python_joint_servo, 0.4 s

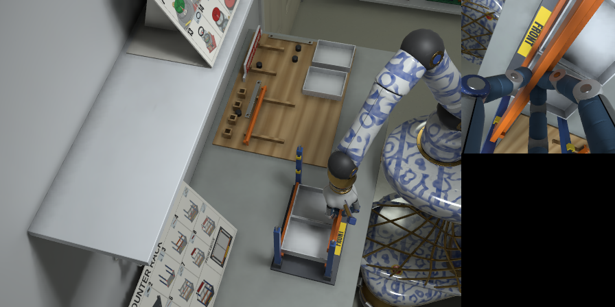R joints -25 24 26 118 -13 43 60, 320 294 183, -3 0 -100, 100 -1 -3, 3, tips 0 -16 146, 5 3 146, -6 3 146. Torso joints 577. Base. Camera 287 1074 1684, 21 -50 -84, -96 -28 -8
arm.servo_j([-0.445, 0.415, 0.459, 2.051, -0.234, 0.748, 1.054])
arm.gripper.move(0.003)
arm.move_thumb(0.000, -0.016, 0.146)
arm.move_index(0.005, 0.003, 0.146)
arm.move_middle(-0.006, 0.003, 0.146)
torso.move(0.577)
base.move(0.000, 0.000, 0.000)

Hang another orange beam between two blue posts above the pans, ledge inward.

arm.servo_j([-0.456, 0.435, 0.449, 2.059, -0.248, 0.722, 1.067])
arm.gripper.move(0.002)
arm.move_thumb(0.000, -0.002, 0.139)
arm.move_index(-0.010, -0.007, 0.134)
arm.move_middle(0.011, -0.006, 0.134)
